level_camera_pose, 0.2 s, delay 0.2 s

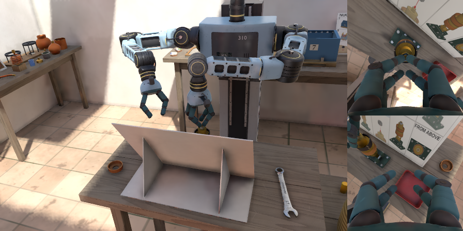R -117 546 986, 15 82 -56, -96 0 -27, 36, tips 19 -26 131, 19 26 131, -19 26 131, -19 -26 131. L 50 554 910, 0 100 0, -97 0 -26, 2, tips 19 10 129, 19 -8 129, -19 -10 129, -19 9 129. Base. Camera 1503, -4 50 87, 100 9 0
R471636496515582444404500473036t500500500i500500500m500500500r500500500 L513638478500600500403500474002t500500500i500500500m500500500r500500500 B500500500

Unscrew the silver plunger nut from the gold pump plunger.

R471636496515582445404500473036 L509640474500600501483500401005t500503501m500499499r500500499
